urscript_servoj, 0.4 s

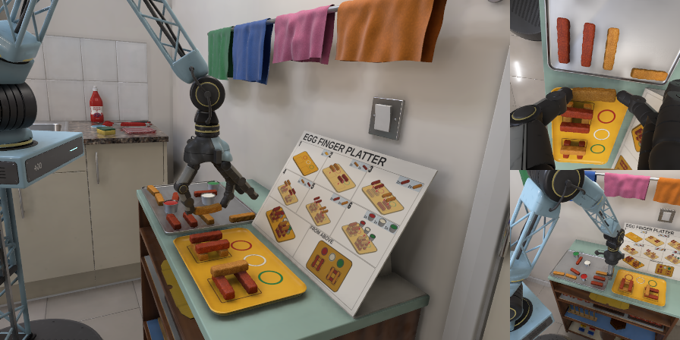R joints 29 29 22 120 -18 34 -24, 610 -97 945, 2 1 -100, 87 49 2, 73, tips 0 -49 176, 30 118 163, 0 48 178, -30 123 159. Torso joints 519. Camera 672 -961 1277, 6 96 -27, 100 -5 5
servoj([0.5038, 0.5030, 0.3886, 2.0881, -0.3091, 0.5896, -0.4154])
rq_move(132)
set_thumb([0.000, -0.049, 0.176])
set_index([0.030, 0.118, 0.163])
set_middle([0.000, 0.048, 0.178])
set_ring([-0.030, 0.123, 0.159])
set_torso([0.519])

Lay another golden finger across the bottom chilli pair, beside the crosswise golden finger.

servoj([0.6685, 0.5660, 0.3595, 1.9619, -0.2970, 0.6524, -0.5919])
rq_move(138)
set_thumb([0.000, -0.048, 0.176])
set_index([0.030, 0.122, 0.159])
set_middle([0.000, 0.046, 0.178])
